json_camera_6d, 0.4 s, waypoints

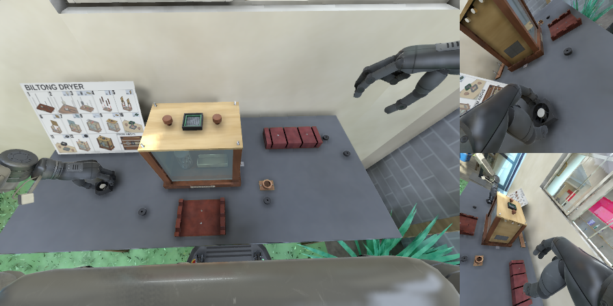R 330 -123 372, -17 44 88, -82 -56 12, 61, tips 15 9 125, 24 84 125, 6 84 126, -10 40 66, -22 39 60. L -488 119 632, 0 55 84, -92 33 -22, 43, tips 15 -17 124, 24 -75 126, 6 -74 125, -10 -40 60, -21 -39 55. Base. Head -2 54. Camera 616, 0 -55 -84
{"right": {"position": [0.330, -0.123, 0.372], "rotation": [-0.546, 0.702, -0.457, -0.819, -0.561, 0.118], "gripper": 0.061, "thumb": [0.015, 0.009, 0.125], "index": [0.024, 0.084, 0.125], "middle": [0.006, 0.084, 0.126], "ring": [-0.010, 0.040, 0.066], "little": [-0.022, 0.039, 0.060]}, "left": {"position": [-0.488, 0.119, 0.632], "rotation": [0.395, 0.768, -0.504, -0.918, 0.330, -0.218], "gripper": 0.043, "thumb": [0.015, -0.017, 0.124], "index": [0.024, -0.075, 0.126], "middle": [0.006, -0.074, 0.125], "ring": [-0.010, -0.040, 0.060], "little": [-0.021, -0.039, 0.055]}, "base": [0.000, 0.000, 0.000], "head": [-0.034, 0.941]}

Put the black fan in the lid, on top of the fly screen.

{"right": {"position": [0.330, -0.122, 0.372], "rotation": [-0.546, 0.702, -0.457, -0.819, -0.561, 0.118], "gripper": 0.060, "thumb": [0.015, 0.009, 0.125], "index": [0.024, 0.084, 0.125], "middle": [0.006, 0.084, 0.126], "ring": [-0.010, 0.040, 0.065], "little": [-0.021, 0.039, 0.059]}, "left": {"position": [-0.488, 0.114, 0.625], "rotation": [0.395, 0.768, -0.504, -0.919, 0.330, -0.217], "gripper": 0.028, "thumb": [0.016, -0.028, 0.123], "index": [0.023, -0.069, 0.125], "middle": [0.006, -0.069, 0.124], "ring": [-0.010, -0.040, 0.058], "little": [-0.021, -0.040, 0.053]}, "base": [0.000, 0.000, 0.000], "head": [-0.035, 0.941]}
